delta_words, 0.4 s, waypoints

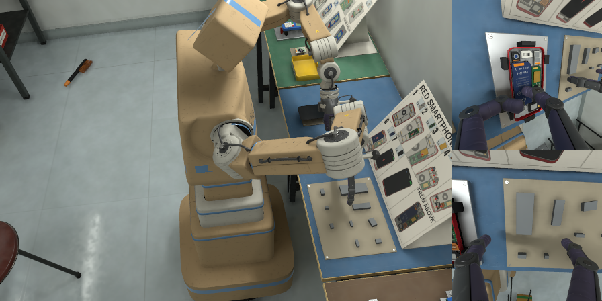R 276 1143 795, 0 100 0, 8 0 -100, 120, tips 0 -69 146, 0 67 147. L 263 1147 986, 4 88 -47, 8 -47 -88, 0, tips 0 0 146, 0 -11 109. Base. Camera 1201, -7 77 64, 100 9 0

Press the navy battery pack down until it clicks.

R right 0 tipaway 0 close 32t500514500i500481500 L down 18 tipaway 0t500500500i500500500 B501500500
